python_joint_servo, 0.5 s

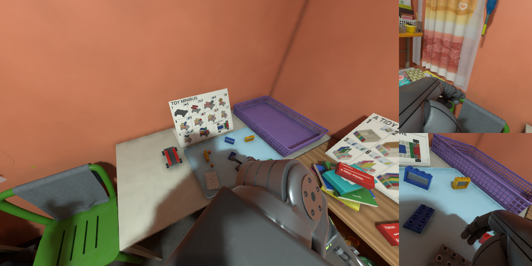R joints -46 10 39 126 -1 -67 82, 180 -516 801, 24 -4 -97, -7 -100 3, 54, tips 12 6 104, 20 72 105, 6 72 105, -9 33 56, -18 33 50. L joints -23 68 56 128 89 -65 68, 426 345 1199, 35 -72 -59, -90 -43 -1, 81, tips 13 10 103, 18 -89 104, 3 -89 105, -11 -90 102, -24 -88 86. Torso joints 752. Base. Head -50 44. Camera 103 -62 1427, 47 -55 -69, -76 -65 0
right.servo_j([-0.810, 0.180, 0.673, 2.199, -0.026, -1.173, 1.439])
right.gripper.move(0.054)
right.move_thumb(0.012, 0.006, 0.104)
right.move_index(0.020, 0.072, 0.105)
right.move_middle(0.006, 0.072, 0.105)
right.move_ring(-0.009, 0.033, 0.056)
right.move_little(-0.018, 0.033, 0.050)
left.servo_j([-0.395, 1.180, 0.970, 2.235, 1.552, -1.132, 1.185])
left.gripper.move(0.081)
left.move_thumb(0.013, 0.010, 0.103)
left.move_index(0.018, -0.089, 0.104)
left.move_middle(0.003, -0.089, 0.105)
left.move_ring(-0.011, -0.090, 0.102)
left.move_little(-0.024, -0.088, 0.086)
torso.move(0.752)
base.move(0.000, 0.000, 0.000)
head.move(-0.868, 0.761)

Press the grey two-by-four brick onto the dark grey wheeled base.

right.servo_j([-0.797, 0.166, 0.669, 2.175, -0.047, -1.160, 1.453])
right.move_index(0.020, 0.071, 0.105)
right.move_middle(0.005, 0.072, 0.105)
left.servo_j([-0.396, 1.179, 0.969, 2.235, 1.552, -1.131, 1.185])
